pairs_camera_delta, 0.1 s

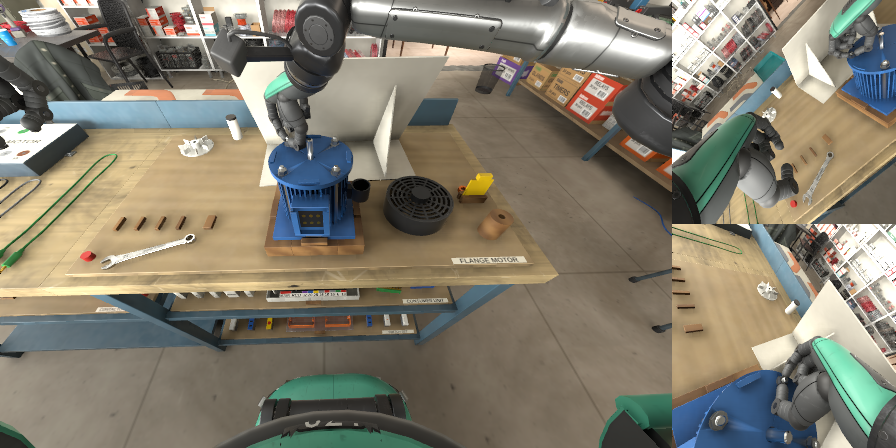R -84 -148 416, -1 62 78, -61 -62 49, 3, tips 18 33 106, 19 59 109, 7 43 74, -10 40 66, -22 39 59. L -340 -89 242, 0 63 78, -14 77 -62, 11, tips 18 -29 107, 17 -66 108, 7 -43 74, -10 -41 66, -21 -39 59. Base. Head -2 43. Camera 410, 1 -62 -78

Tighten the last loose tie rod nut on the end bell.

R: position x=+0 y=+1 z=+0 rotation rx=+0.0 ry=+0.3 rz=+0.4 grip=-1 thumb thumb_x=+0 thumb_y=+1 thumb_z=+0 index index_x=+0 index_y=+1 index_z=-1 middle middle_x=+0 middle_y=+0 middle_z=+0 ring ring_x=+0 ring_y=+0 ring_z=+0 little little_x=+0 little_y=+0 little_z=-1 | L: position x=+0 y=+0 z=+0 thumb thumb_x=+0 thumb_y=+0 thumb_z=+0 index index_x=+0 index_y=+0 index_z=+0 middle middle_x=+0 middle_y=+0 middle_z=+0 ring ring_x=+0 ring_y=+0 ring_z=+0 little little_x=+0 little_y=+0 little_z=+0
